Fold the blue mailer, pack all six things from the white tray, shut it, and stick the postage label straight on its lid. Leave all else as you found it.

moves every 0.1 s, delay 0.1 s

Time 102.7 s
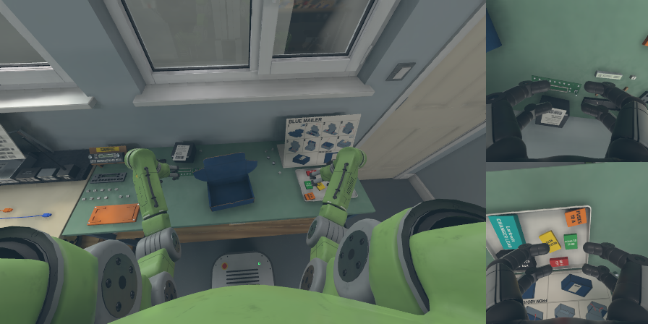C556 R604686346498599511400498498045t519469631i518530631m482530631r482470631e565628273 L408680351495597525403501478046t518531631i518469631m482470630r482530630e441633266

R571499503494506498500
R564499503495505498500
R552498503496504498500
R534498501 L499500499
R515498500499501498500
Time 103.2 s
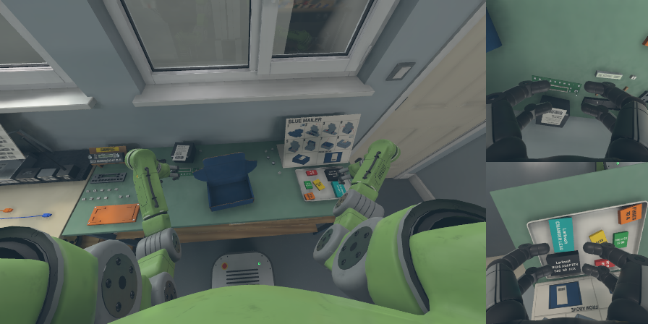C556 R637686347498600501400498507045t519469631i518530631m482530631r482470631e586618289 L408680351494597525403500478046t518531631i518469631m482470630r482530630e441633265

hold
hold
hold
hold
hold
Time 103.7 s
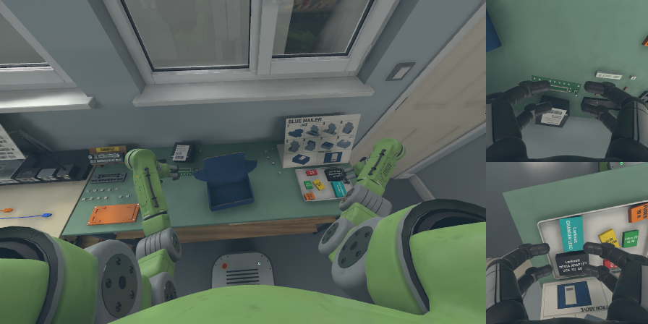C556 R641686347500600500400500508045t519469631i518530631m482530631r482470631e588616291 L408680351494597525403500477046t518531631i518469631m482470630r482530630e441633266

hold
hold
hold
Lm500500501r500501501
Lt500504505i500495505m500495506r500506506
Lt500517513i500482514m500481514r500519514
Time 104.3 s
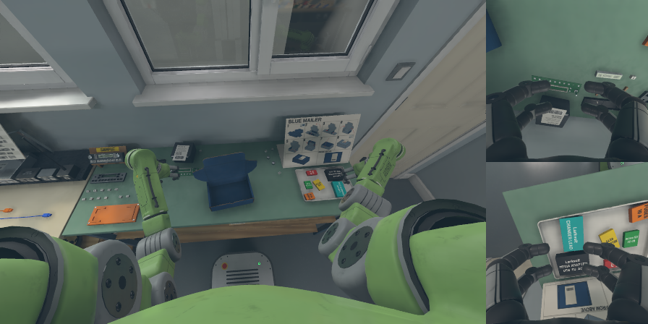C556 R641686347500600500400500508045t519469631i518530631m482530631r482470631e588616291 L408680351494597525403500477046t518531631i518469631m482470630r482530630e441633265

Lt500528515i500467515m500467515r500533515
Lt500535509i500465509m500464509r500535509
Lt500525503
Lt500514500i500489500r500511500
Lt500505499r500503500
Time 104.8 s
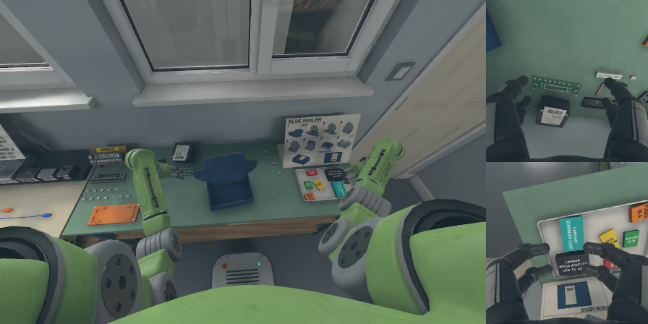C556 R641686347500600500400500508045t519469631i518530631m482530631r482470631e588616291 L408680351494597525403500477124t518569648i518429647m482429647r482571647e441633265

hold
Ri500501500
Rt500496505i500505505m500505505r500495505
Rt500485513i500519514m500519514r500481514
Rt500470516i500533516m500533516r500467516
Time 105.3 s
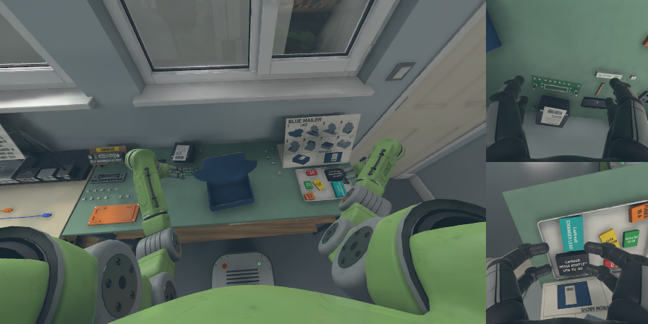C556 R641686347500600500400500508051t519466634i518534634m482534634r482466634e588616291 L408680351494597525403500477126t518574647i518426647m482426647r482574647e441633265

Rt500467510i500536509m500536509r500465509
Rt500475503i500523502m500523502
Rt500486499i500511499m500511499r500489499
Rm500503500
Ri500501500
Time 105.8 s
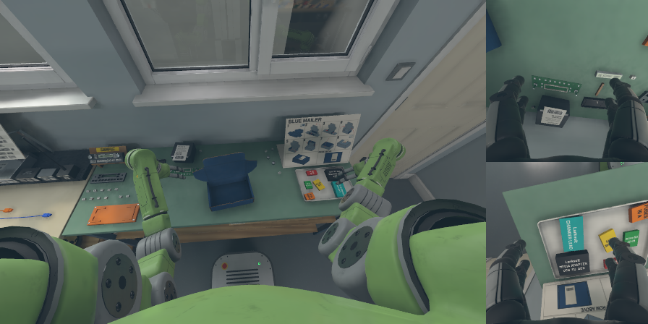C556 R641686347500600500400500508126t519427647i518574647m482574646r482427646e588616291 L408680351494597525403500477126t518574647i518426647m482426647r482574647e441633265

B500499501
B501492511
B504479528
R501500500 B506468543
B507465547
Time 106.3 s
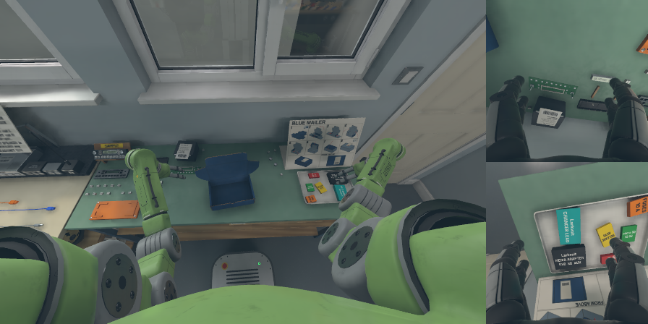C556 R642685348501600500400501508126t519426646i518574647m482574647r482426646e590616290 L409680352495597525403501477126t518574647i518426647m482426647r482574647e443633267

B505471539
B503483521
hold
hold
hold
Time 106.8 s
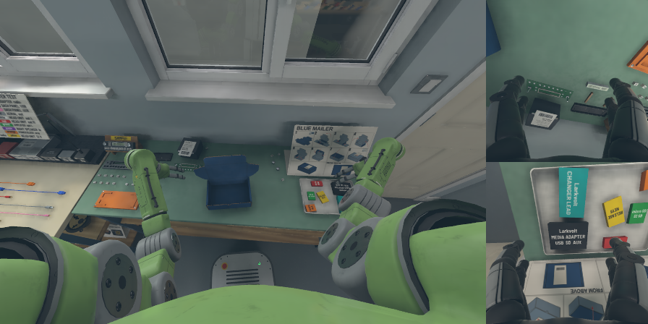C556 R639687347500600500400500508126t519426646i518574647m482574647r482426646e585616290 L406680351494597525403500478126t518574647i518426647m482426647r482574647e438633264

hold
hold
hold
hold
hold
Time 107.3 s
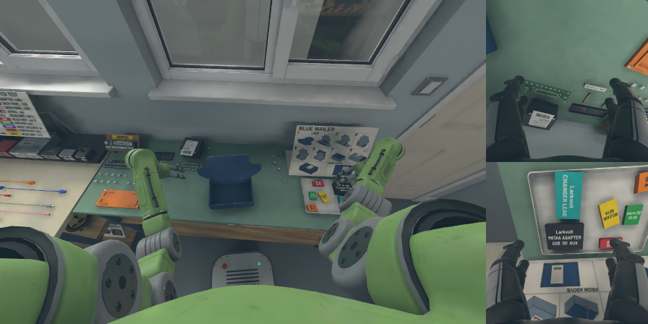C556 R641686347500600500400500508126t519426646i518574647m482574647r482426646e588616291 L408680351494597525403500477126t518574647i518426647m482426647r482574647e441633265

hold
hold
R497506498t500505500i500495500m500495500r500506500 Lt500495500i500505500m500505500r500495500
R498515499t500511500i500490500m500490500r500511500 Lt500489500i500510500m500510500r500490500
R498520499t500506501i500498501m500498501r500503501 Lt500488500i500511500m500512500r500489500
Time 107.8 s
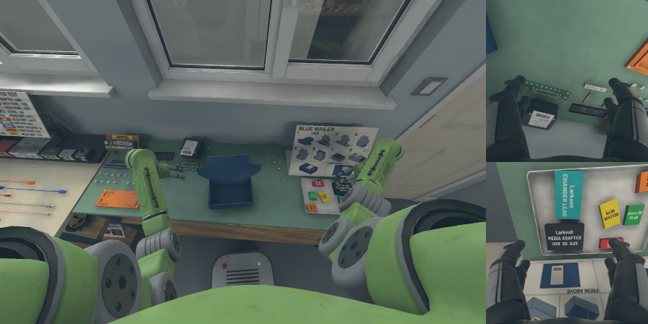C556 R641688347500600500400500508125t519429647i518571647m482571647r482430647e589616291 L408680351495597525403500477126t518571647i518429647m482430647r482571647e442633266

R498518499t500505501i500493502m500493502r500507502 Lt500490500i500510500m500511500r500490500
R498511499t500501500i500497499m500497499r500504500 Lt500494500i500511500m500511500r500490500
Ri500498498m500498498r500503499 Lt500495500i500511500m500511500r500490500
Rt500501499i500500498m500500498r500501499 Lt500495500i500510500m500511500r500490500
Rt500499500i500499500m500499500 Lt500494500i500510500m500511500r500490500
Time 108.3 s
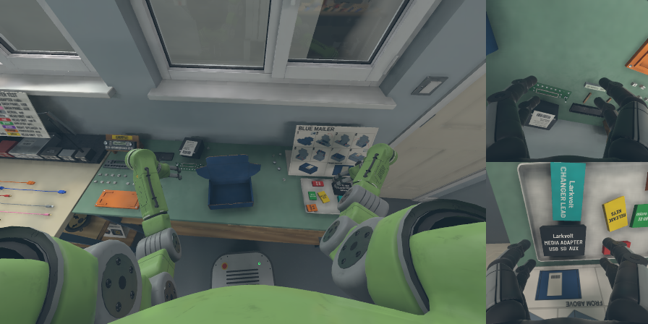C556 R640694347500600500400500508112t519436647i518564647m482564647r482437647e588618291 L408680351494597525403500477094t518556647i518447647m482448647r482554647e441633265

R499499498t500504501i500492502m500492502r500508501 Lt500493500i500511500m500511500r500489500
Rt499500500i500498500m500499500r500501500 Lt500492500i500511500m500512500r500489500
Rt500504500i500494501m500494501r500505501 Lt500491500i500511500m500512500r500489500
Rt500508501i500490501m500490501r500510501 Lt500491500i500512500m500512500r500488500
Rt500500499i500502499m500502499r500497499 Lt500492500i500512500m500512500r500488500
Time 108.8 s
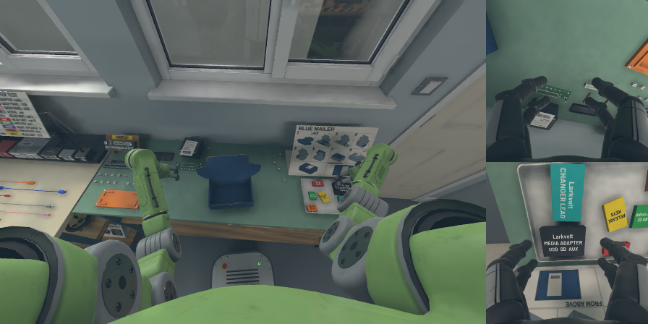C556 R640694347500600500400500508106t518438647i518560647m482560647r482441647e588618291 L408680351494597525403500477069t518546647i518461647m482463647r482539647e441633265

Rt500497499 Lt500491500i500513500m500512500r500487500
Lt500488500i500507500m500506500r500489500
Lt500488500i500506500m500505500r500494500
Lt500487500i500504500r500496500
Lt500497499i500508498m500507498r500493498
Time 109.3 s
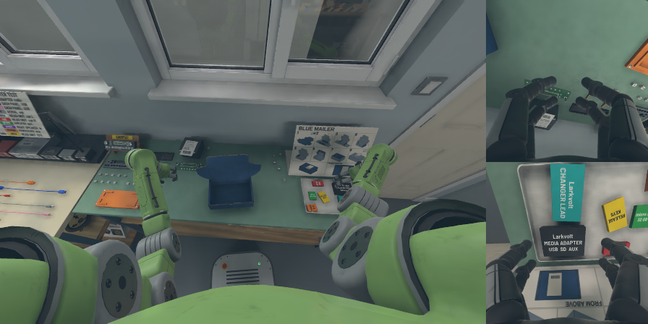C556 R640694347500600500400500508107t518438647i518561646m482562647r482439646e588618291 L408680351494597525403500477035t518528647i518476647m482478647r482523647e441633265

Rt500501500i500499500m500499500r500501500 Lt500498500i500502500m500501500r500499500
R501508500 Lt500497500
R503519500 Li500498500r500502500
R504525500 Li500499500m500499500
R503526500
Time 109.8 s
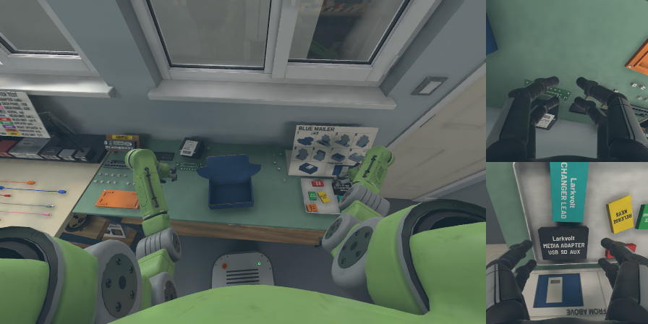C556 R641699347500600500400500508105t518439646i518561646m482561646r482439646e589618292 L408680351494597525403500477026t518521647i518479647m482480647r482521647e441633265

R501523500
R499520500
R499511499
R499504499
hold
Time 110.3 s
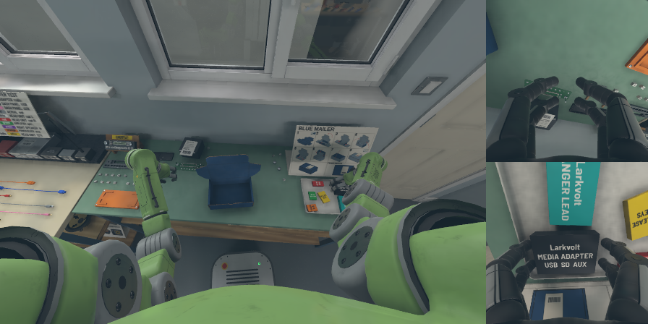C556 R641709348500600500400500508105t518439646i518561646m482561646r482439646e592617295 L408680351494597525403500477026t518521647i518479647m482479647r482521646e441633265

hold
hold
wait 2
R499498498
hold
hold
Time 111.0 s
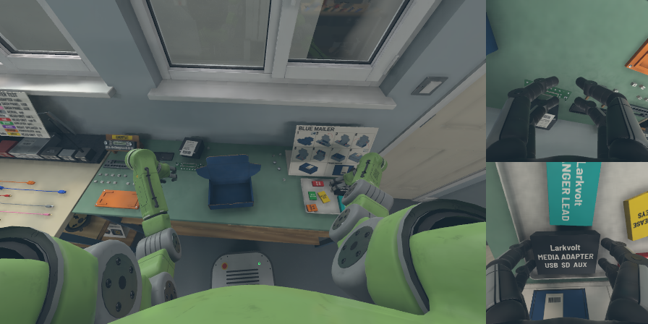C556 R641709347500600500400500508105t518439646i518561646m482561646r482439646e592617295 L408680351494597525403500477026t518521647i518479647m482479647r482521646e441633265

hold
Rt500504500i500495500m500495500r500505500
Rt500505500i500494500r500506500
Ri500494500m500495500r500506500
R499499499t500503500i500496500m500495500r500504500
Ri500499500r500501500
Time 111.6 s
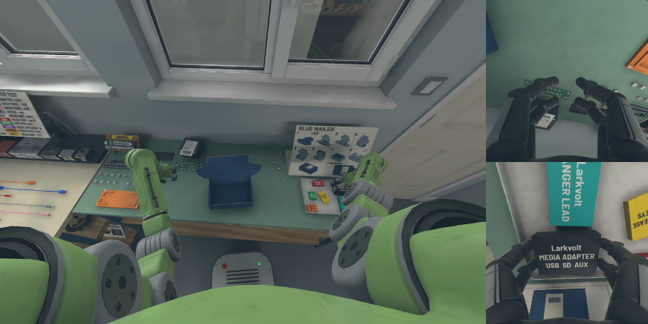C556 R641709347500600500400500508096t518443646i518556646m482556646r482444646e592617295 L408680351494597525403500477026t518521647i518479647m482479647r482521646e441633265

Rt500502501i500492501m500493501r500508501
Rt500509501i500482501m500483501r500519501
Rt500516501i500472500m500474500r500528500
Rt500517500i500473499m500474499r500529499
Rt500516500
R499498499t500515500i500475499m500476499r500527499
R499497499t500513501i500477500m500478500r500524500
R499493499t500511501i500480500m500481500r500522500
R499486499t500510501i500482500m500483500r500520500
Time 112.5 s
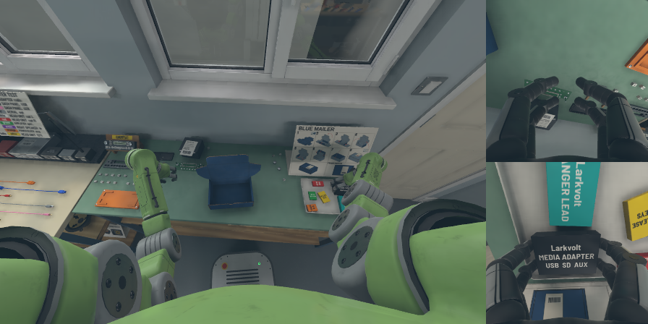C556 R641709347500600500400500508092t518445647i518553647m482554647r482445646e592617295 L408680351494597525403500477026t518521647i518479647m482479647r482521646e441633265

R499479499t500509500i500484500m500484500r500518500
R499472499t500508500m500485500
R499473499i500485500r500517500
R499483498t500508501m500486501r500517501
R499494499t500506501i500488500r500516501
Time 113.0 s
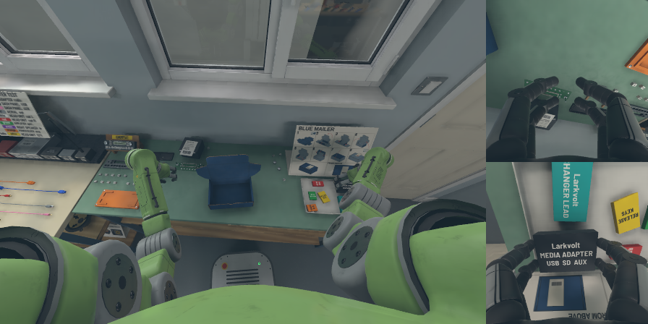C556 R641699348501600500400501508088t518446647i518550647m482554647r482445646e590618292 L408680351494597525403500477026t518521647i518479647m482479647r482521646e441633265

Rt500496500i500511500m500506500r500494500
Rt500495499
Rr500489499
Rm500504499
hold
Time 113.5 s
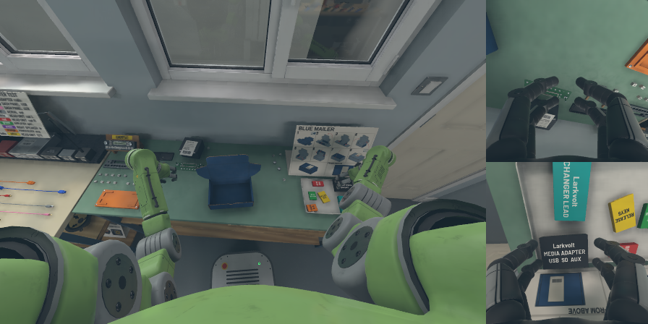C556 R641698348500600500400500508088t518447647i518551647m482552647r482449647e590617292 L408680351494597525403500477026t518521647i518479647m482479647r482521646e441633265

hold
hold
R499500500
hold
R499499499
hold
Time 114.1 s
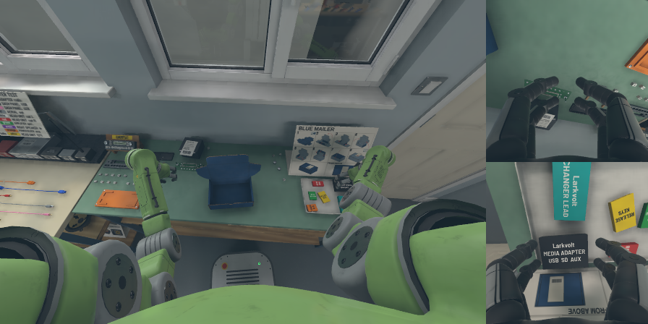C556 R641698348500600500400500508089t518447647i518552647m482553647r482447646e590617293 L408680351494597525403500477026t518521647i518479647m482479647r482521646e441633265

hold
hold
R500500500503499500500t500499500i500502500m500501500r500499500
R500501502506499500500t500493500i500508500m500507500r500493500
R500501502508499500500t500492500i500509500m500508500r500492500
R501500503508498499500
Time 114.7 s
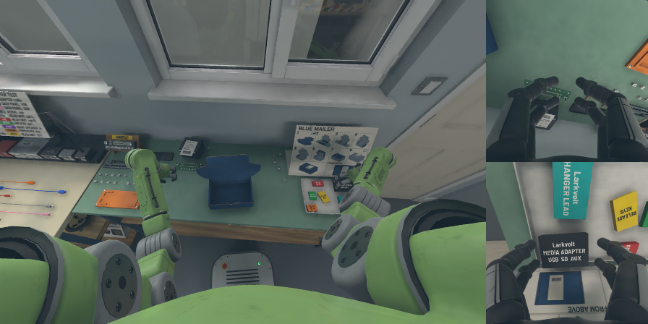C556 R642698348500600505400500507098t518443647i518557647m482557647r482443647e589619291 L408680351494597525403500477026t518521647i518479647m482479647r482521646e441633265

R500501502507498499500m500503500r500497500
R500501502507498499500
R501502502508499500500
R501504502507499500500
R500508503505499500500
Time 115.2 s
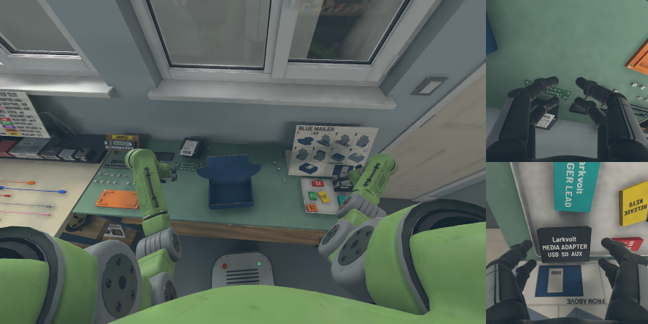C556 R642699351501598518400500504106t518439647i518561647m482561647r482439647e588623287 L408680351494597525403500477026t518521647i518479647m482479647r482521646e441633265

R499512502
R499513502
R500511502
R499510501
R499508501
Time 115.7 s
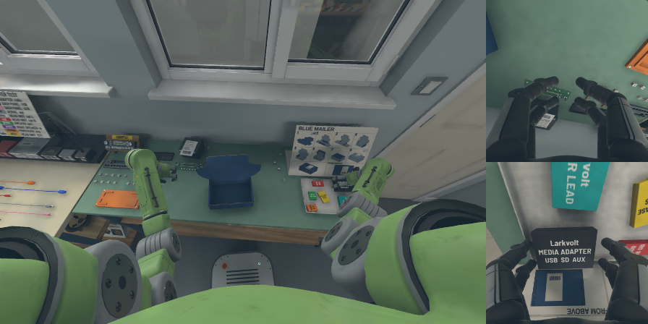C556 R642706352500598521400500503106t518439647i518561647m482561647r482439647e589623287 L408680351494597525403500477026t518521647i518479647m482479647r482521646e441633265

R499505500
hold
hold
hold
Rt500505500i500498500m500498500r500503500
Rt500507500i500496500m500495500r500505500
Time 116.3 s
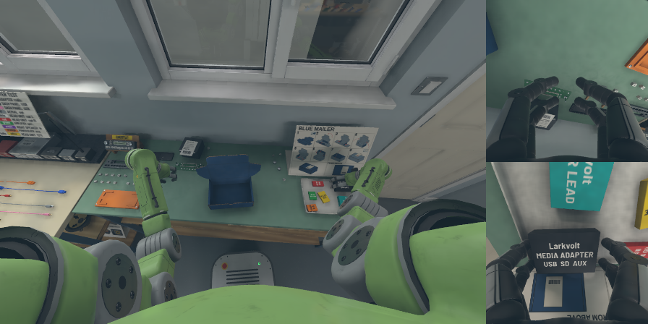C556 R642708353500598521400500503106t518439647i518561647m482561647r482439647e589623288 L408680351494597525403500477026t518521647i518479647m482479647r482521646e441633265

Rr500505500
Rt500498500i500496500m500495500r500505500
Ri500496500m500495500r500505500
Rt500496500i500496500
Rt500502501i500496501m500495501r500505501
Rt500511501i500485501m500484501r500517501
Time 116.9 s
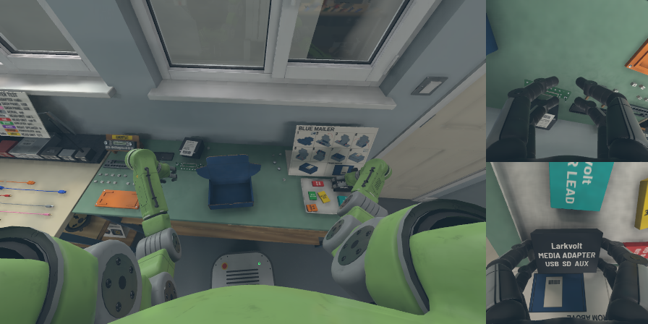C556 R642708353500598521400500503099t518441647i518556647m482555646r482444646e589623288 L408680351494597525403500477026t518521647i518479647m482479647r482521646e441633265

Rt500519500i500474499m500473499r500528499
Rt500520499i500470498m500469498r500533498
Rt500518500
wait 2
R499497499t500517500i500474499m500473499r500530499
R499495499t500516500i500475499m500474499r500528499
R499491498t500515500i500476499m500475499r500527499
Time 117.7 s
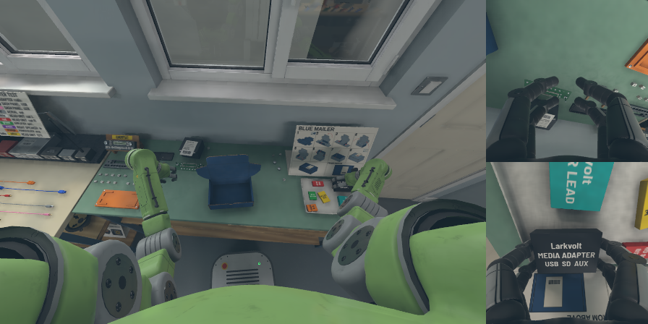C556 R642708353500598521400500503092t518446647i518554647m482553647r482445647e589623288 L408680351494597525403500477026t518521647i518479647m482479647r482521646e441633265

R499487496499500500500t500514500i500477500m500476499r500526499
R499482495494500500500i500478500m500477499
R498478495488500500500t500513500r500525500
R498476497486500500500
R498479496486500500500i500479500m500478500r500524500
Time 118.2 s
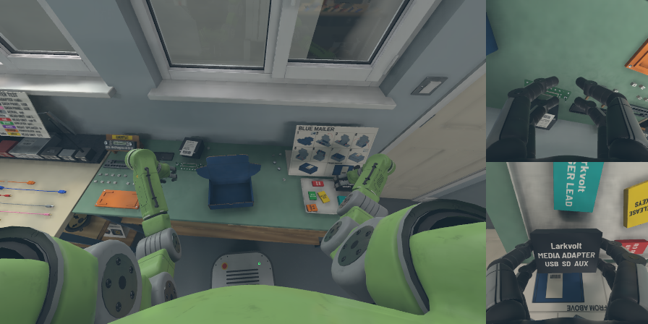C556 R642701351500599513400500503092t518445647i518554647m482553647r482445647e589621289 L408680351494597525403500477026t518521647i518479647m482479647r482521646e441633266

R498487497491500500500
hold
R499498498
hold
R497497499
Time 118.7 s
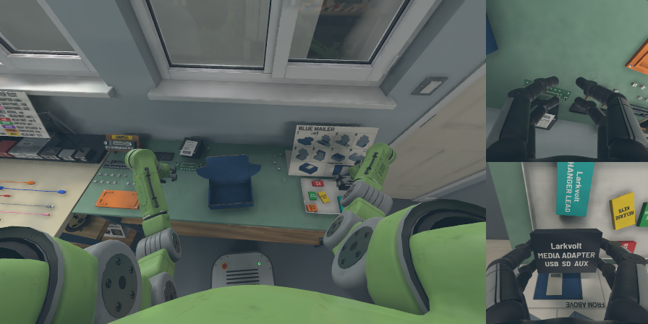C556 R642696350500600500400500503092t518445647i518554647m482553647r482445647e590616294 L408680351494597525403500477026t518521647i518479647m482479647r482521646e441633265

R486492498500499500500
R472488497
R454488495
R441491494500499501500
R434494494
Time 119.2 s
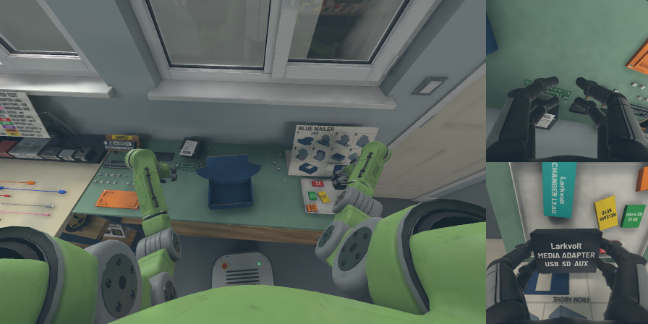C556 R631692349501600500400501503092t518445647i518554647m482553647r482445647e582620289 L407680351494597525403500477026t518521647i518479647m482479647r482521646e441633265

R433496494499498501500
R433497494
R432498494
R433498493500499501500
R433498493500498501500
